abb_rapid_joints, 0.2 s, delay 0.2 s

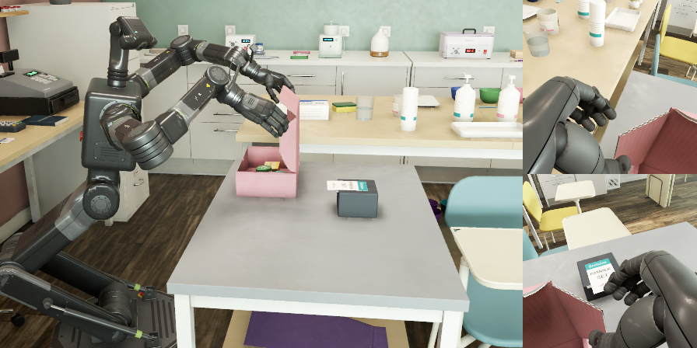R joints 118 80 -80 127 62 -83 112, 498 -344 244, 55 36 -75, 59 -81 5, 45, tips 15 16 124, 21 77 125, 4 77 125, -12 77 122, -27 80 109. L joints 130 31 -107 97 72 -48 111, 617 19 244, 24 -62 -75, -95 -30 -5, 45, tips 15 -17 124, 21 -77 125, 4 -76 125, -13 -77 121, -28 -80 110. Torso joints 185. Base. Camera 107 -1921 651, 20 92 -32, 98 -22 -1
T_ROB_R: MoveAbsJ [117.7,79.9,-79.9,126.9,61.9,-82.7,112.4], vmax, fine, tool0;
T_ROB_R: g_MoveTo 45.3;
T_ROB_R: Set_thumb [14.8,16.4,124.5];
T_ROB_R: Set_index [20.8,76.9,124.9];
T_ROB_R: Set_middle [4.1,76.5,125.1];
T_ROB_R: Set_ring [-12.4,76.6,121.7];
T_ROB_R: Set_little [-27.4,79.6,109.0];
T_ROB_L: MoveAbsJ [129.9,31.3,-106.6,97.2,71.9,-48.5,110.8], vmax, fine, tool0;
T_ROB_L: g_MoveTo 44.6;
T_ROB_L: Set_thumb [15.1,-16.9,124.0];
T_ROB_L: Set_index [20.6,-76.6,125.4];
T_ROB_L: Set_middle [3.9,-76.5,124.8];
T_ROB_L: Set_ring [-12.8,-76.7,121.4];
T_ROB_L: Set_little [-28.0,-79.5,109.6];
Set_torso [185.4];
Set_base [0.0,0.0,0.0];

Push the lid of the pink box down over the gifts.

T_ROB_R: MoveAbsJ [115.2,85.4,-79.3,121.9,69.4,-65.9,86.9], vmax, fine, tool0;
T_ROB_R: g_MoveTo 45.4;
T_ROB_R: Set_thumb [15.0,16.4,124.8];
T_ROB_R: Set_index [20.9,77.0,124.9];
T_ROB_R: Set_middle [4.2,76.7,125.2];
T_ROB_R: Set_ring [-12.4,77.0,121.7];
T_ROB_R: Set_little [-27.4,79.9,108.8];
T_ROB_L: MoveAbsJ [124.9,34.1,-103.3,90.8,85.1,-37.8,77.2], vmax, fine, tool0;
T_ROB_L: g_MoveTo 44.9;
T_ROB_L: Set_thumb [15.5,-16.1,123.9];
T_ROB_L: Set_index [20.6,-76.7,125.3];
T_ROB_L: Set_ring [-12.9,-76.9,121.4];
T_ROB_L: Set_little [-27.9,-79.8,109.5];
